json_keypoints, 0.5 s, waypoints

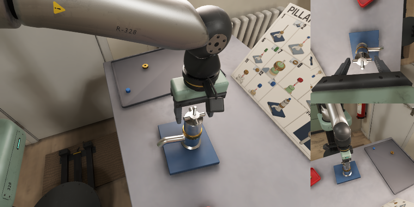R 674 -58 159, 0 0 -100, -99 12 0, 73. Base. Camera 527 -292 530, 13 63 -76, 95 -31 -9
{"arm": {"points": [673.7, -58.6, 278.7, 720.1, -63.8, 158.7, 627.7, -52.6, 158.6]}, "base": [0.0, 0.0, 0.000]}

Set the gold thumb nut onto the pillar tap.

{"arm": {"points": [673.5, -53.1, 336.9, 719.9, -58.3, 217.0, 627.5, -47.0, 216.9]}, "base": [0.0, 0.1, 0.000]}
